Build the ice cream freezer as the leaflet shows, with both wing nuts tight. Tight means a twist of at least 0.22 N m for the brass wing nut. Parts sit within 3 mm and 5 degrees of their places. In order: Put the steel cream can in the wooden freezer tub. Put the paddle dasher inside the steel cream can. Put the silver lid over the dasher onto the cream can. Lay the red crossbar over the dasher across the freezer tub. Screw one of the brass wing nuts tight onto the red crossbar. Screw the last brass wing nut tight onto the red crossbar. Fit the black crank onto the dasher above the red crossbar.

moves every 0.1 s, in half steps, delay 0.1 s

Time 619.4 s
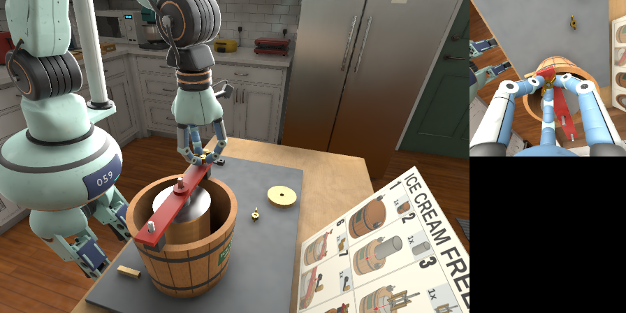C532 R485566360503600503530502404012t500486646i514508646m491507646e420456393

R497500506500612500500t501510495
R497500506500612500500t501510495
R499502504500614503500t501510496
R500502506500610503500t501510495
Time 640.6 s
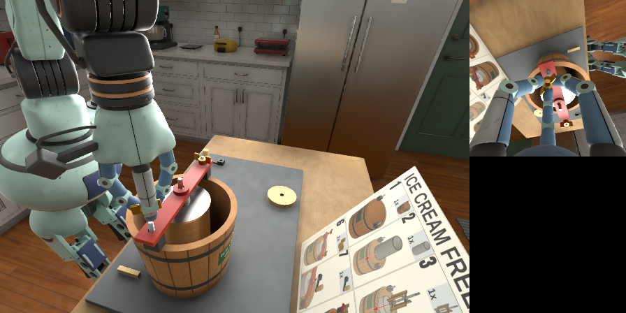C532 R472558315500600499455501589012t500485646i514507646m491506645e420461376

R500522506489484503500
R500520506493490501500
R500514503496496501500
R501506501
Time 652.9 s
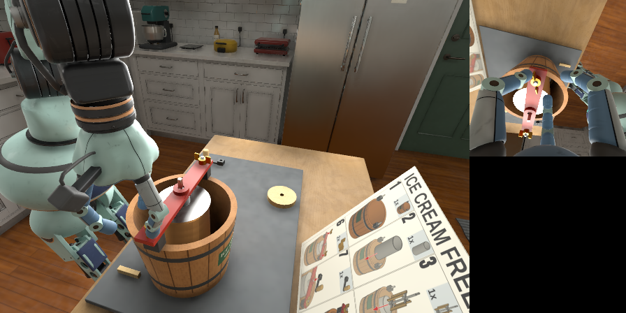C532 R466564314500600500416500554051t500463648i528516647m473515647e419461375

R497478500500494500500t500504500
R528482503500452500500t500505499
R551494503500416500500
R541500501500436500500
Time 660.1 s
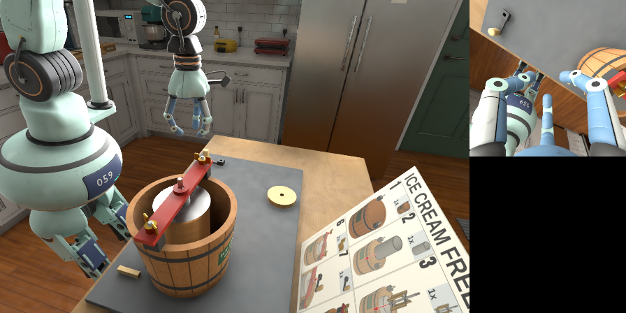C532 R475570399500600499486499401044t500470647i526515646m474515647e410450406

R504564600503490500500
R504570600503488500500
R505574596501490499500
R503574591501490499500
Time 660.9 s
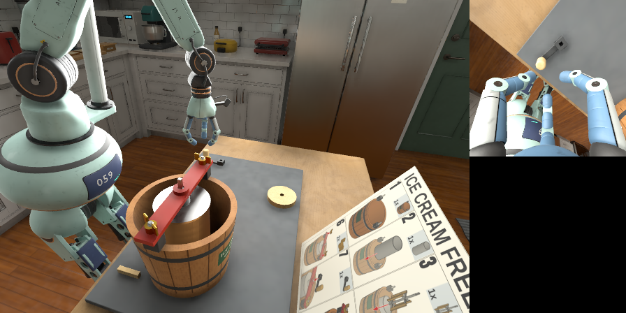C532 R477598436500600499500499400044t500470647i526515646m474515647e434462420

R500514514
hold
hold
hold
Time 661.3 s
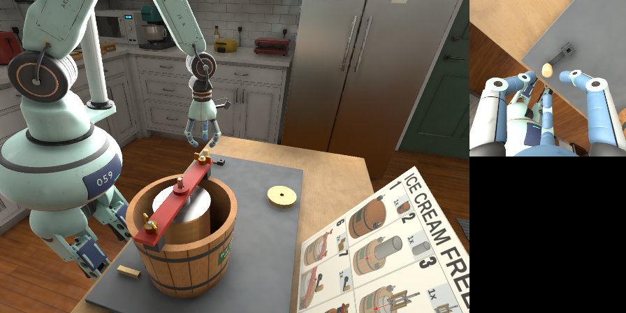C532 R477599438500600500501500400044t500470647i526515646m474515647e435463421

R501512501t500506500i496498500m505498500
R506524503
R507540504500498500500i496498500m505497500
R506548503t500506500i496498500m505497500
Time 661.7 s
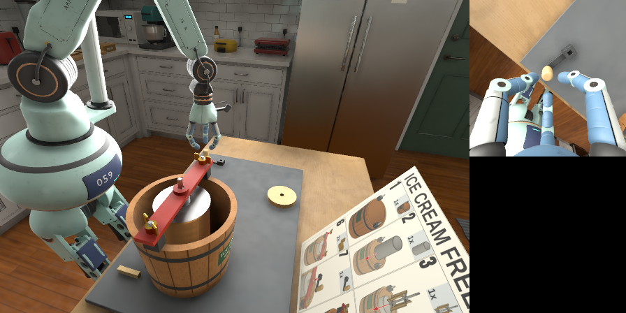C532 R478604438500600500501500400035t500476647i523513646m478513647e439466422

R503542503t500505500i496498500m505497500
R501528501t500505500i496498500m505497500
R500516500500500500500t500506500i496497500m505497500
Rt500505500i496497500m505497500
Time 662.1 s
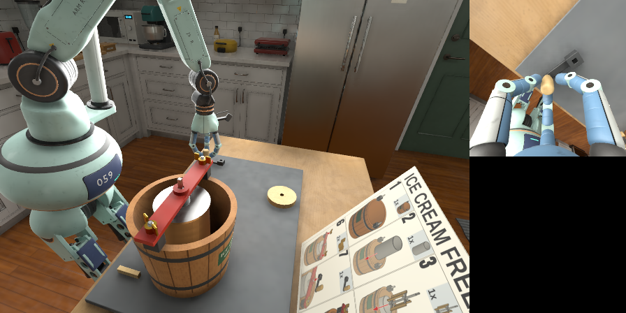C532 R478611439500600500502500400023t500482647i519511647m483510647e444470424

Rt500506500i496497500m505497500
Rt500500499i496498500m501500499
Rt500503498i497498498m505497497
Rt500508496i491495495m511493494
Rt500511496i488494494m514492493
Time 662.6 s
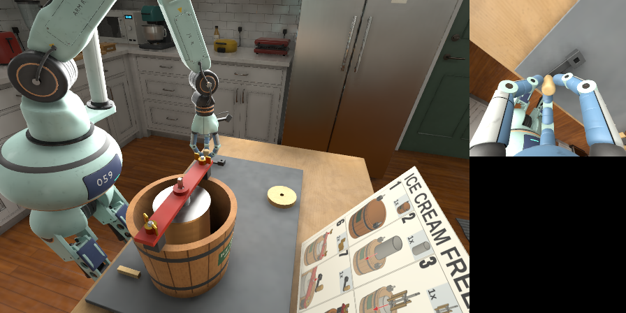C532 R478611438500600500502500400018t500484646i516509646m486508647e444471424

hold
R500496500m512493494
R500486500
R499474499500502500500i489493494
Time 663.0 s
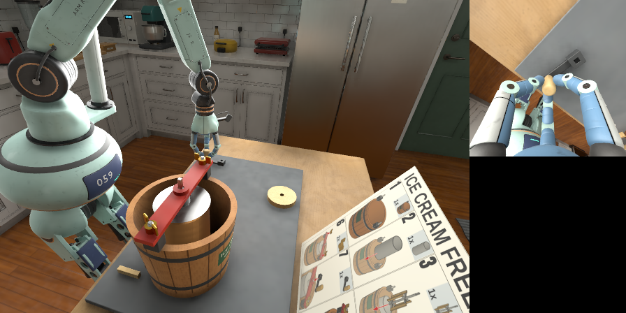C532 R478611438500600500502500400017t500486647i516509646m486508647e444470424

R499466493500510500500
R501460484500520500500t500509495i488493493m513492493
R501444467500534500500t500511494i486492492m514491491
R501430451500546500500t500512494i485491492m516490491
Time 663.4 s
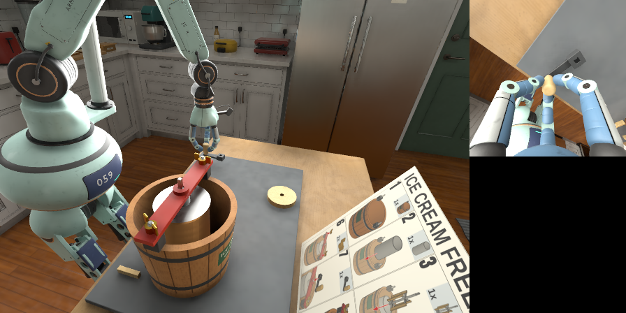C532 R478601435500600500486500401016t500486646i516509646m486508647e436464420

R502418436499556501500t500513494i484491491m517489490
R502412428499562501500
R502412422499564501500
R502414417499566501500
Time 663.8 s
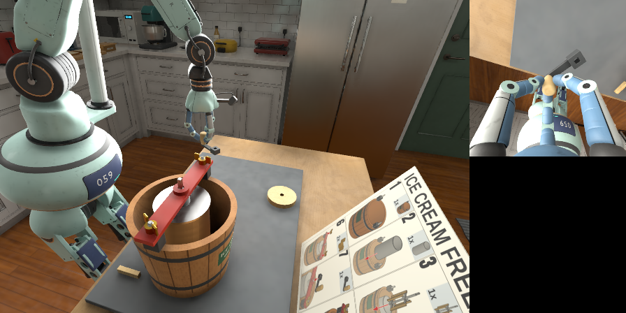C532 R478582419500600500444500417016t500486646i516509646m487508646e422455411

R502420414499566501500
R502424411499566501500
R503430407497564500500
R504432402497564500500
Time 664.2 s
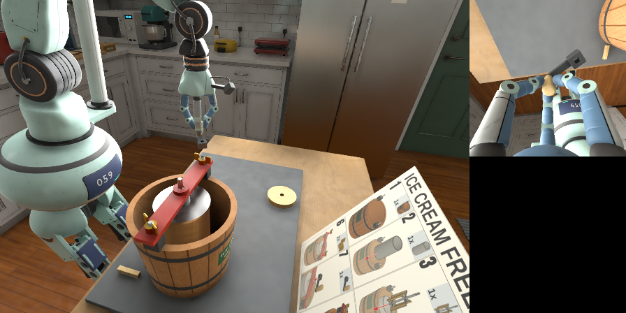C532 R478566400500600501412500453016t500486646i516509646m487508646e410450406

R503438395499566501500
R503448393499560501500
R503460387497538500500
R503472387
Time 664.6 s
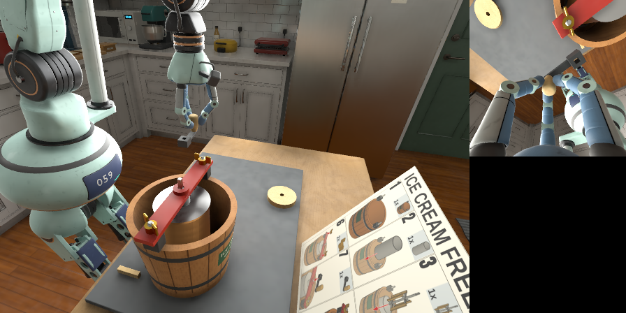C532 R479554377500600501400500492016t500486646i516509646m487508646e407449403

R503486395499502501500
R503498409
R502504431
R501504456
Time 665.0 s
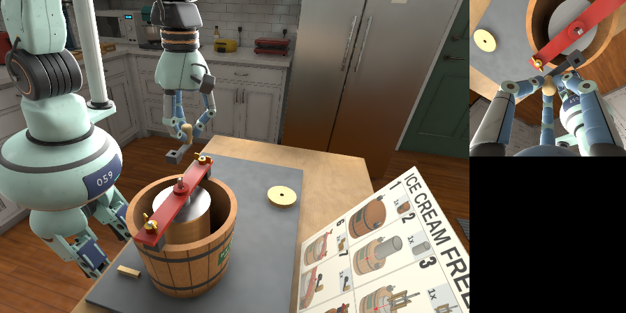C532 R479552357500600501400500493016t500486646i516509646m487508646e412452397

R500502480m516490491
hold
hold
hold
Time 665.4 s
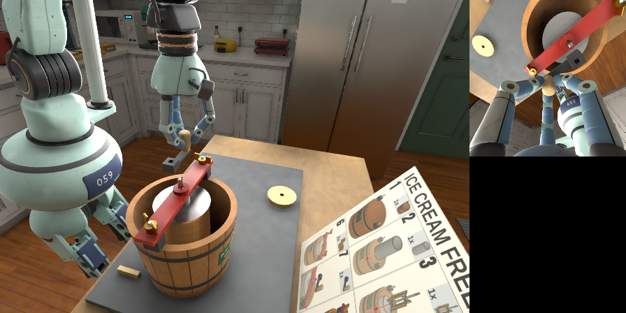C532 R479552355500600500400500493016t500486646i515509646m486508647e413452396

R508502494
R516504487499500499500
R518506484
R517508486
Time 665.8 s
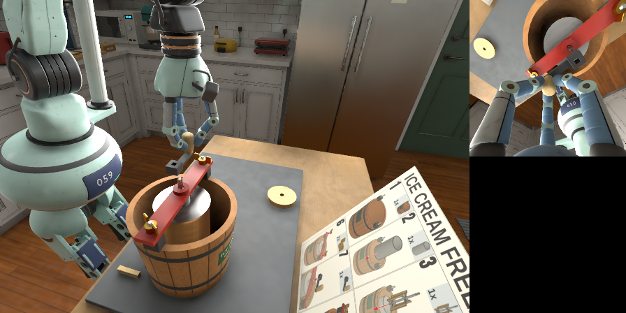C532 R481553353500600500400500493016t500486646i515509646m486508647e414453395

R510510493
R504512499
R500510503
hold
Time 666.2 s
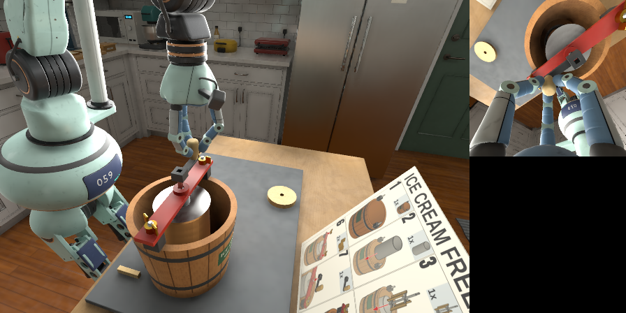C532 R483556352500600500400500493016t500486646i515509646m486508647e417454393

R497502500
R496500499
R497500497
R501500496
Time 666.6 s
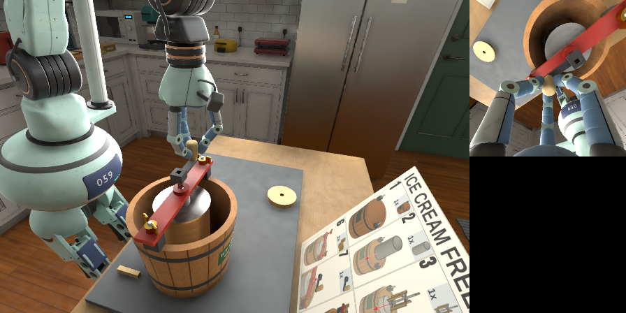C532 R482556352500600500400500493016t500486646i515509646m486508647e417454393

R504500496
R504500499
R503502503
R503502506
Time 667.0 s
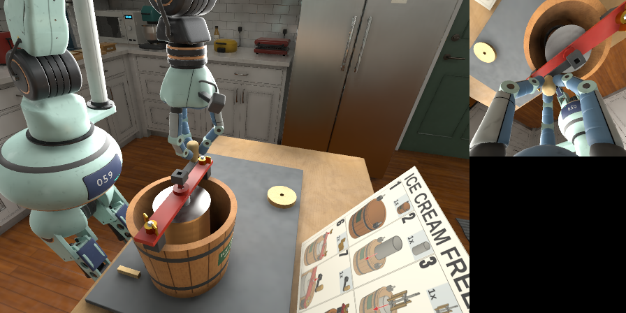C532 R483556351500600500400500493016t500486646i515509646m486508647e417455392

R500500506
R497500503i484490490
R497504500
R499508499
